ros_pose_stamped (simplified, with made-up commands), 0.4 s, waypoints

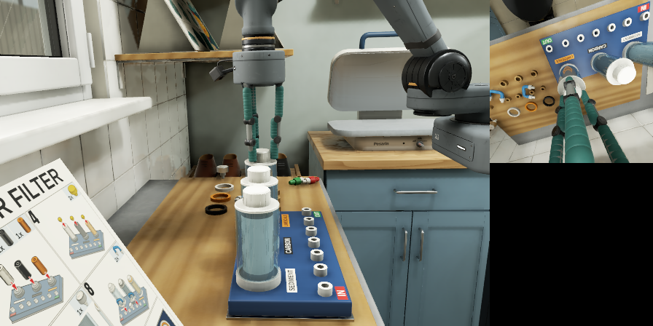R 572 152 1031, 0 0 -100, -44 90 0, 38. Base. Camera 540 948 1207, 8 -97 -24, -100 -7 -3
pose: {position: {x: 0.5717, y: 0.1516, z: 1.0312}, orientation: {x: 0.225, y: -0.974, z: -0.001, w: 0.001}}
gripper: {position: 0.0385}
base: {forward: 0.0000, left: 0.0000, turn_left: 0.000}

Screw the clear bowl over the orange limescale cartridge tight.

pose: {position: {x: 0.5727, y: 0.1524, z: 1.0313}, orientation: {x: 0.485, y: -0.875, z: 0.000, w: 0.001}}
gripper: {position: 0.0510}
